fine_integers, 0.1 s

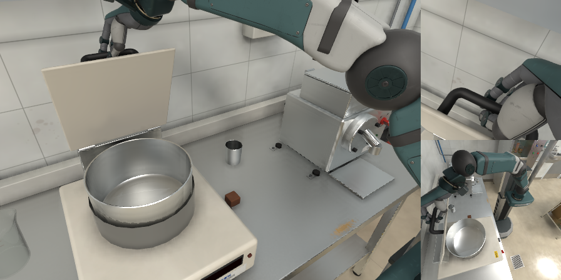R 406 -653 516, 42 -12 -90, 0 -99 14, 0, tips 15 42 119, 22 61 127, 3 46 121. Camera 525 -39 713, -43 -70 -57, -85 52 1
40597,-65321,51641,29389,444,6388,0,1536,4184,11871,2181,6072,12693,342,4577,12117

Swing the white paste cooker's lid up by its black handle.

40460,-65295,51671,29416,469,6378,3129,1380,2373,12176,2131,7575,12635,140,6983,12409
